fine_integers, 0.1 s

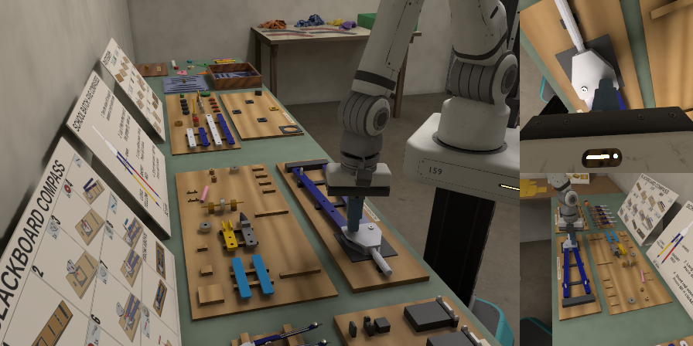R 452 -123 46, 0 0 -100, 53 -85 0, 0. Base. Camera 1147 132 511, -74 -50 -44, -55 83 -1
45206,-12278,4556,30197,8591,32,0,0,0,0

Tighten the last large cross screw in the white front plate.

45225,-12179,4237,30232,8470,33,30,0,0,-2
